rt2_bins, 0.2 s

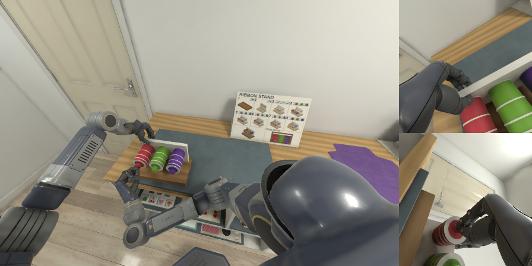R 522 16 120, 74 -67 2, 64 72 26, 0, tips 14 42 124, 24 46 124, 6 48 123, -10 40 63, -21 39 57. L 613 -84 172, -11 -13 -98, -72 69 -1, 10, tips 15 -38 123, 25 -63 127, 3 -63 126, -10 -43 56, -22 -42 51. Base. Head -33 42. Camera 103 -45 634, 62 -40 -67, -54 -84 0

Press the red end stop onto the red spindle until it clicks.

0 131 126 128 128 128 128 255 127 124 130 129 129 129 128 130 129 128 129 128 127 129 127 128 128 128 128 128 128 255 130 126 128 127 129 128 128 128 128 128 128 128 128 128 128 128 128 128 128 128
